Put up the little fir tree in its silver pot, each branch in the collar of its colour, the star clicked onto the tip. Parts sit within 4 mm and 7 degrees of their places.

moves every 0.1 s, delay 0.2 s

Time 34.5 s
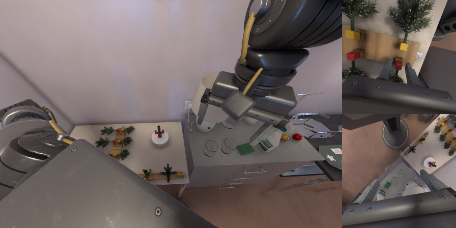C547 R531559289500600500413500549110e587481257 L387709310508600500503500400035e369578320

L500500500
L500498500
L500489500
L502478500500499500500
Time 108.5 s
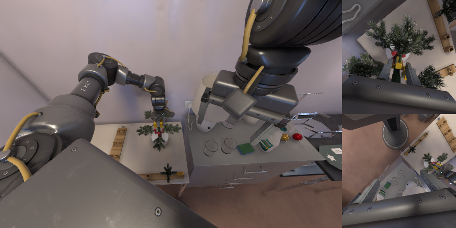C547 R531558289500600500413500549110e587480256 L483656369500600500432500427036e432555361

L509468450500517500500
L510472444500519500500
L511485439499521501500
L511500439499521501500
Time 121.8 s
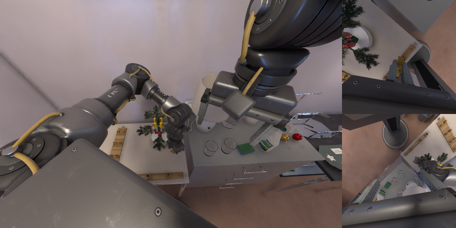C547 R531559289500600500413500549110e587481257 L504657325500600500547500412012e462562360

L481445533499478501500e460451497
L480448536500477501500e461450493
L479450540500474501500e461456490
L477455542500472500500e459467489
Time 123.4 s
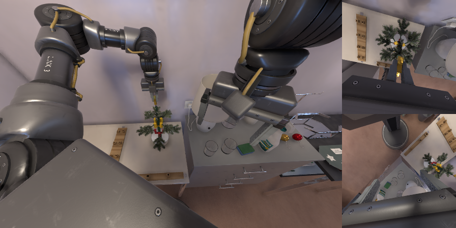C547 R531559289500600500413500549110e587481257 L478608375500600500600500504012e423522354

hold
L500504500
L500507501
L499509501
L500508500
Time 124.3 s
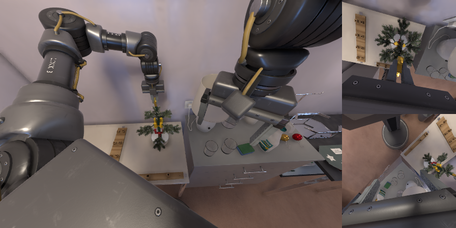C547 R531559289500600500413500549110e587481257 L478612375500600500600500504012e423524355

hold
hold
hold
L500504500
L500508500
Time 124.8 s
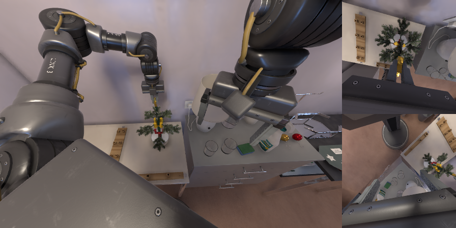C547 R531559289500600500413500549110e587481257 L478612375500600500600500504012e423524355

L500511500
L500509500
L500507499
hold
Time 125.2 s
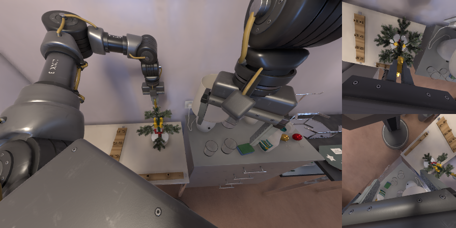C547 R531559289500600500413500549110e587481257 L478614375500600500600500504012e423526356

hold
hold
L499503501
L499500501499500500525
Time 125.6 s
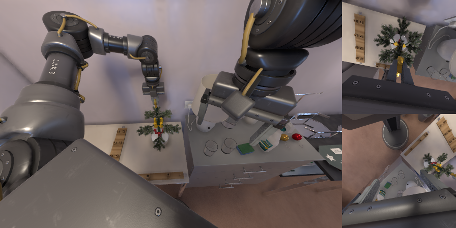C547 R531559289500600500413500549110e587481258 L478614375500600501600500504012e423526356

hold
L500499500
hold
hold
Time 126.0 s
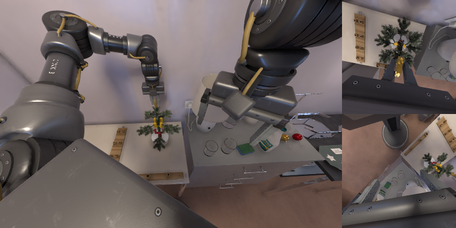C547 R531559289500600500413500549110e587481257 L478614375500600500600500504030e423526355

hold
L500499500
L500491500
L500482500
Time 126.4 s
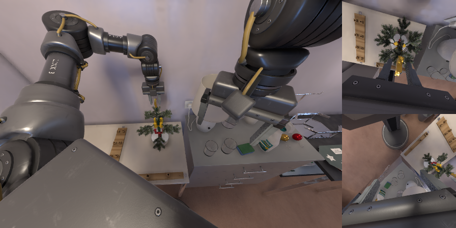C547 R531559289500600500413500549110e587481257 L478614375500600500600500504037e423526356

L500473500e500480493
L498470497500500500506e499472489
L490476485e488477487
L481486471500500500511e474489487
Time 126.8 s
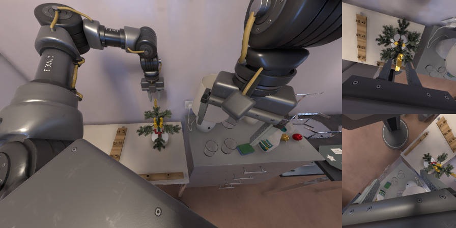C548 R531559289500600500413500549110e587481257 L478608375500600500600500504037e423522354

L472495462e464499487
L469499459500500500506e461501486
L469501460
L473501464500500500503
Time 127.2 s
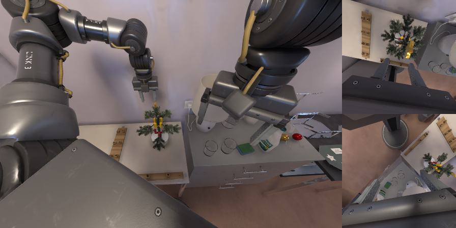C547 R531559289500600500413500549110e586481257 L470601364501600500600499504057e414516349

L481500471
L487500479
L493500489
hold
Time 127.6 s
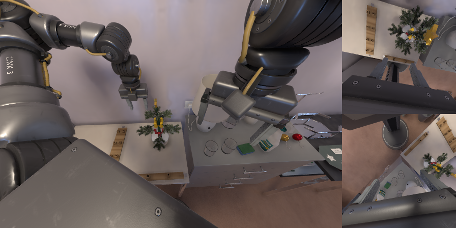C547 R531559289500600500413500549110e587481257 L460601351501600501600499504061e402518344

hold
hold
hold
hold
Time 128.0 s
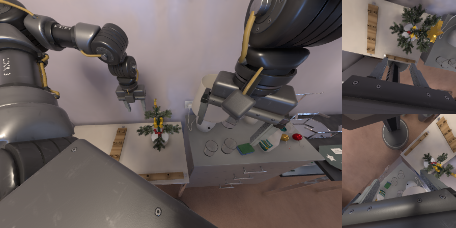C547 R531559289500600500413500549110e587481257 L459602349501600500600499504061e399518343

hold
hold
hold
hold
hold
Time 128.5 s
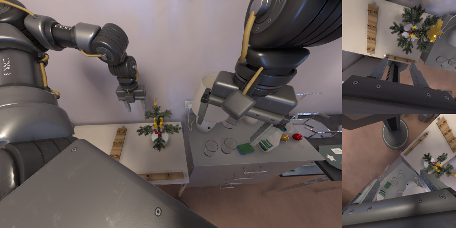C547 R531559289500600500413500549110e587481257 L459601349501600500600499504061e399518343

hold
hold
hold
hold
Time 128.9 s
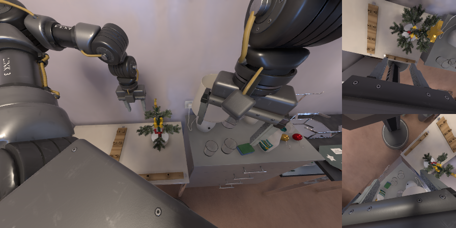C547 R531559289500600500413500549110e587481257 L459602349501600500600499504061e399518343

hold
hold
hold
hold
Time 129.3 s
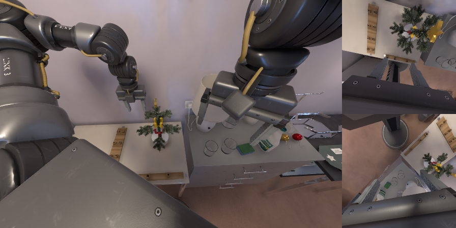C547 R531559289500600500413500549110e587481257 L459602349501600500600499504061e399518343

done
